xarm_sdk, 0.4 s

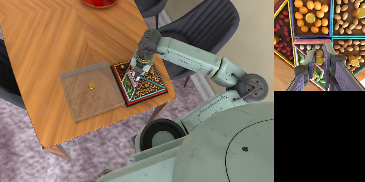R 562 -91 826, 0 0 -100, -65 -76 0, 13. Base. Camera 236 164 1544, 30 -29 -91, -31 -93 19
arm.set_servo_cartesian([561.6, -90.9, 826.2, -179.8, -0.1, -40.2])
arm.set_gripper_position(92)
base.move(0.0, 0.0, 0.0)

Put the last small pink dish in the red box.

arm.set_servo_cartesian([561.4, -91.2, 804.1, -179.8, -0.1, -40.2])
arm.set_gripper_position(2)
base.move(-0.1, 0.0, 0.0)
